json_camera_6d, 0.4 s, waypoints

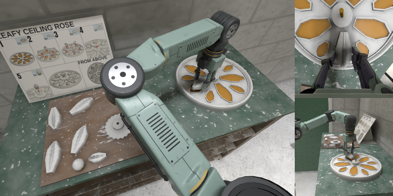R 238 -76 654, 3 59 80, 56 66 -50, 45. Base. Camera 553, -2 -59 -80
{"arm": {"position": [0.238, -0.076, 0.654], "rotation": [0.826, -0.465, 0.318, 0.563, 0.656, -0.503], "gripper": 0.045}, "base": [0.000, 0.000, 0.000]}

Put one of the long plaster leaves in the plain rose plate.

{"arm": {"position": [0.233, -0.068, 0.669], "rotation": [0.826, -0.465, 0.318, 0.562, 0.656, -0.503], "gripper": 0.036}, "base": [-0.001, 0.000, 0.000]}
